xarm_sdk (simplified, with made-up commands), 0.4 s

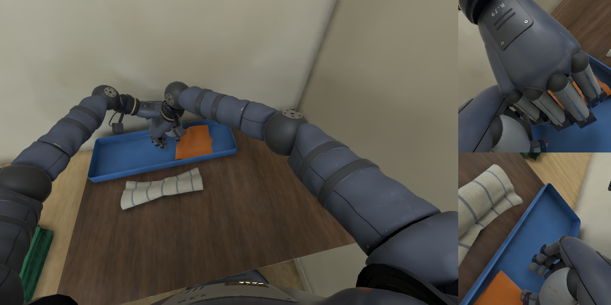R 577 172 76, 19 -14 -97, -13 98 -16, 29, tips 15 25 124, 21 68 125, 4 69 125, -13 69 122, -27 71 109. L 659 194 75, 19 -14 -97, -14 98 -16, 28, tips 15 -25 124, 21 -68 125, 4 -69 125, -13 -69 121, -28 -70 109. Base. Head -5 53. Camera 124 -5 605, 60 -5 -80, -8 -100 0
right.set_servo_cartesian([576.8, 172.3, 75.9, -170.4, 9.7, -170.6])
right.set_gripper_position(253)
right.move_thumb(14.8, 25.0, 124.2)
right.move_index(20.9, 68.4, 125.3)
right.move_middle(3.9, 68.8, 124.7)
right.move_ring(-12.7, 68.8, 121.8)
right.move_little(-27.4, 71.0, 109.4)
left.set_servo_cartesian([659.2, 194.4, 75.3, -170.4, 9.6, -170.4])
left.set_gripper_position(248)
left.move_thumb(15.1, -25.2, 124.0)
left.move_index(21.1, -68.0, 125.0)
left.move_middle(4.0, -68.5, 125.0)
left.move_ring(-12.6, -68.9, 121.5)
left.move_little(-27.5, -70.5, 108.8)
base.move(0.0, 0.0, 0.0)
head.move(-4.6, 53.3)

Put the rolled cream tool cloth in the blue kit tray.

right.set_servo_cartesian([572.1, 101.4, 110.4, -179.0, 8.2, -171.9])
right.set_gripper_position(373)
right.move_thumb(14.8, 18.0, 124.2)
right.move_index(20.9, 75.4, 125.3)
right.move_middle(3.9, 75.8, 124.7)
right.move_ring(-12.7, 75.8, 121.8)
right.move_little(-27.4, 78.0, 109.4)
left.set_servo_cartesian([630.0, 235.6, 98.4, -175.7, 6.8, -160.2])
left.set_gripper_position(590)
left.move_thumb(15.1, -5.5, 123.9)
left.move_index(21.1, -88.1, 125.0)
left.move_middle(4.0, -88.4, 125.1)
left.move_ring(-12.6, -85.8, 122.0)
left.move_little(-27.5, -88.7, 108.9)
